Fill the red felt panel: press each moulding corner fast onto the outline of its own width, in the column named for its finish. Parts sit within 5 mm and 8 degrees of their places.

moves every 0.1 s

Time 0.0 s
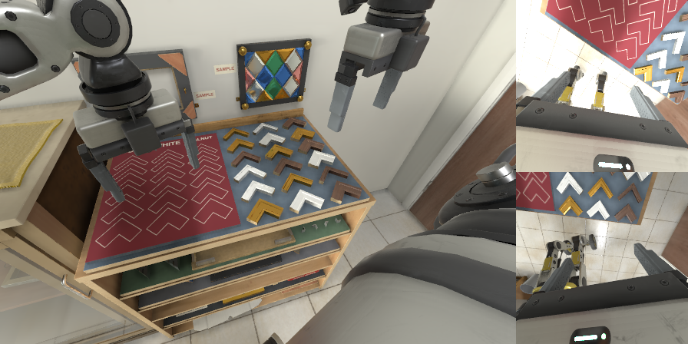C545 R543547335500600500581500559110e606504302 L462564314500600500581500559110e413521263 E464545

hold
R500497500 L500497500
R500490500e500491500 L500490500e500491500
R500483500e500482500 L500483500e500482500
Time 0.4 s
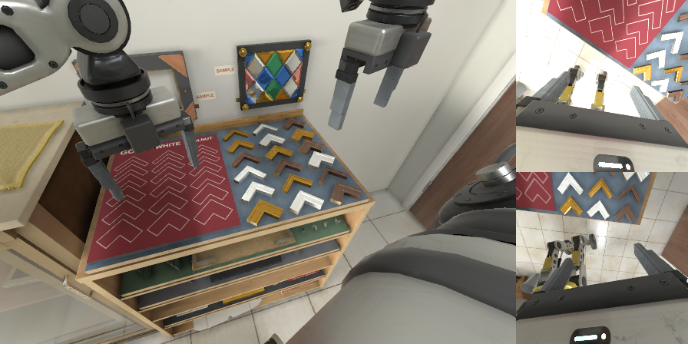C545 R543546335500600500581500559110e606505302 L462563314500600500581500559110e413522263 E464545

R500481500e500479500 L500481500e500479500
R500484500e500483500 L500484500e500483500
R500491500e500490500 L500491500e500491500
hold
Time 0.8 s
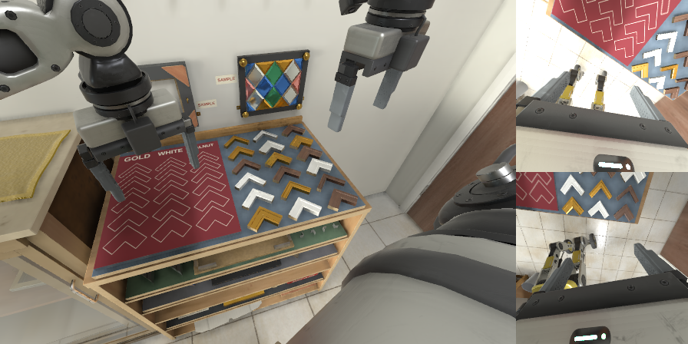C545 R543547335500600500581500559110e606504302 L462564314500600500581500559110e413521263 E464545

hold
hold
hold
B500500499
B500500495
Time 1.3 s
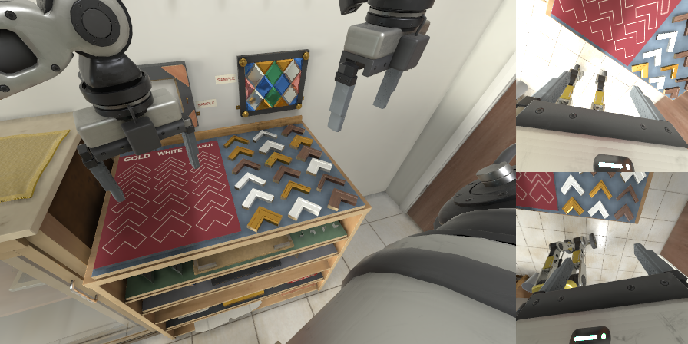C545 R543547335500600500581500559110e606504302 L462564314500600500581500559110e413521263 E464545

B500500489
L500500500 B500500481
B500500474
B500500467
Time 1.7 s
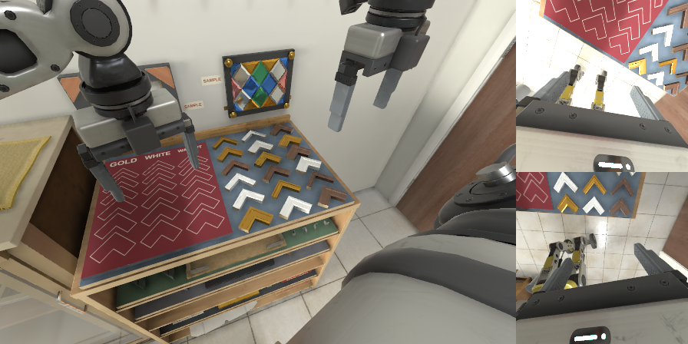C545 R543547335500600500581500559110e605504303 L462564314500600500581500559110e413521262 E464545

R501500500 L501500500 B500500461
B500500454
B500500448
B500500443
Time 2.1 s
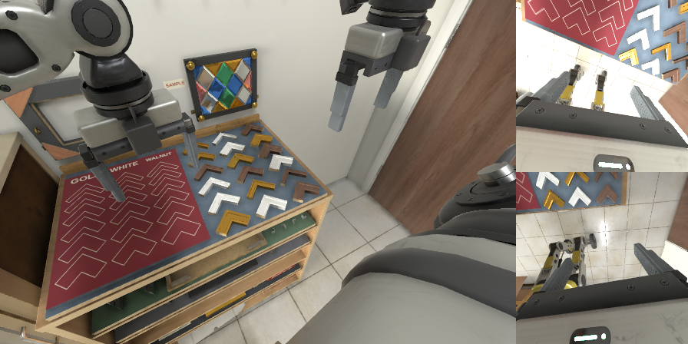C545 R544547335500600500581500559110e605504304 L462564314500600500581500559110e412521261 E464545

B500500438
B500500434
B500500429
R501500499 B500500426
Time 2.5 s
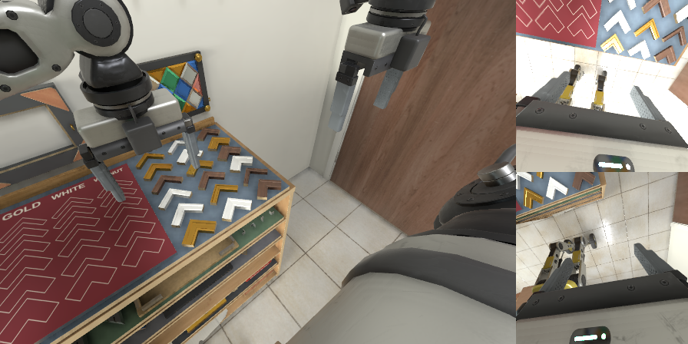C545 R544547335500600500581500559110e604504304 L462564314500600500581500559110e412521260 E464545

L501500501 B500500423
B500500420
B500500418
B500500418
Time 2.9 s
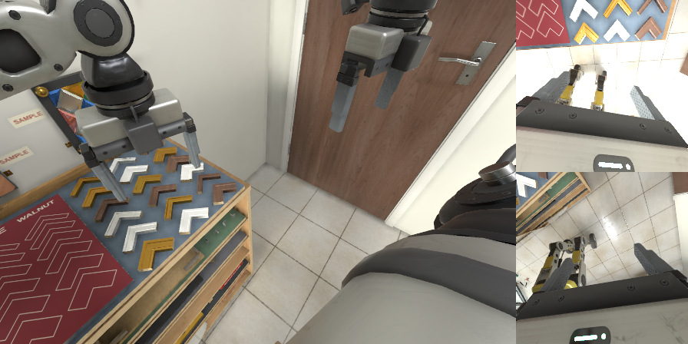C545 R544547334500600500581500559110e604504304 L462564315500600500581500559110e412521260 E464545

B500500418
B500500417
B500500418
B500500420
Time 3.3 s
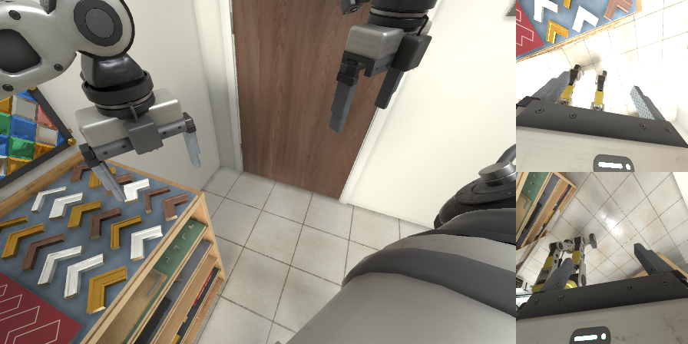C545 R544547334500600500581500559110e604504304 L462564315500600500581500559110e412521260 E464545

B500500422
B500500424
B500500427
B500500431
